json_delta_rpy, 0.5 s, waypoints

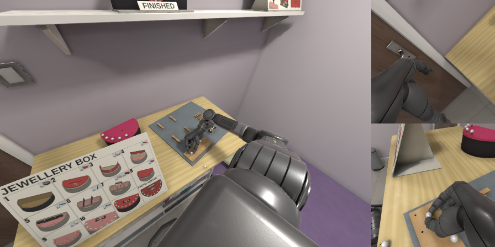R 290 -375 34, -43 46 -78, 74 67 0, 3, tips 15 34 124, 16 58 125, 7 45 63, -10 42 56, -22 42 51. L 658 376 281, -1 0 -100, -89 45 1, 96, tips 15 13 123, 23 -104 125, 6 -106 126, -10 -40 66, -21 -39 59. Base. Head -47 43. Camera 61 -62 629, 47 -53 -70, -73 -68 2

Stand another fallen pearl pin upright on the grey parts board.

{"right": {"position": {"x": 0.1, "y": -0.2, "z": -2.2}, "rotation": {"roll": 0.0, "pitch": 0.1, "yaw": -0.1}, "grip": 0.02, "thumb": {"thumb_x": 0.2, "thumb_y": -1.0, "thumb_z": 0.0}, "index": {"index_x": 0.0, "index_y": 1.1, "index_z": 0.0}, "middle": {"middle_x": -0.1, "middle_y": -0.4, "middle_z": 0.3}, "ring": {"ring_x": -0.1, "ring_y": 0.2, "ring_z": -0.3}, "little": {"little_x": 0.4, "little_y": 0.0, "little_z": 0.0}}, "left": {"position": {"x": -0.1, "y": -0.1, "z": 0.0}, "rotation": {"roll": -0.1, "pitch": 0.0, "yaw": 0.0}, "thumb": {"thumb_x": 0.1, "thumb_y": 0.0, "thumb_z": 0.0}, "index": {"index_x": 0.0, "index_y": -1.5, "index_z": 0.0}, "middle": {"middle_x": 0.0, "middle_y": -0.2, "middle_z": 0.0}, "little": {"little_x": 0.2, "little_y": 0.0, "little_z": -0.1}}, "base": {"forward": -0.2, "left": -0.1, "turn_left": 0.0}}
